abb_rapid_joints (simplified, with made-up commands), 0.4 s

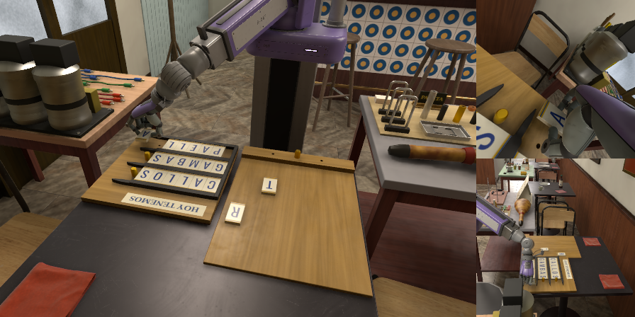R joints 28 68 40 -39 -54 79, 498 -332 43, -1 0 -100, 7 -100 0, 14, tips 17 24 104, 17 73 104, 7 33 76, -8 29 69, -17 31 61. Torso joints 683. Base. Camera 1223 161 545, -80 -21 -57, -28 96 3
MoveAbsJ [27.6,67.6,40.3,-39.5,-53.8,78.5], v10, fine, tool0;
g_MoveTo 14.1;
Set_thumb [16.6,24.0,103.6];
Set_index [16.9,73.3,104.4];
Set_middle [7.1,32.8,76.2];
Set_ring [-8.1,29.2,69.3];
Set_little [-17.1,31.0,61.3];
Set_torso [682.8];
Set_base [0.0,0.0,0.0];

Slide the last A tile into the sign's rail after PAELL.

MoveAbsJ [28.4,66.6,47.1,-40.4,-52.5,78.9], v80, fine, tool0;
g_MoveTo 10.8;
Set_thumb [16.7,26.4,103.7];
Set_index [17.1,70.8,103.8];
Set_middle [7.1,32.7,76.1];
Set_ring [-8.4,28.8,68.5];
Set_little [-16.5,31.1,62.1];
Set_base [0.0,-0.2,0.0];
